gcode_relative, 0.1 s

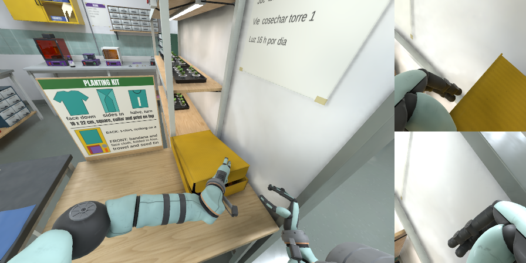R 237 -399 983, 99 14 5, 11 -93 36, 31, tips 6 3 104, 16 49 107, 2 45 104. L 389 -331 936, 43 -51 -74, -48 57 -67, 77, tips 13 4 104, 17 -85 106, 4 -85 105. Base. Head -27 30. Camera 128 -43 1402, 71 -39 -58, -45 -89 5

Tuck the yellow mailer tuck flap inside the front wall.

T1 G91 G1 X0.0 Y0.0 Z0.0 A0.0 B0.0 C0.0 S31.6
T2 G91 G1 X-0.8 Y0.4 Z-2.7 A0.7 B0.2 C0.1 S74.8
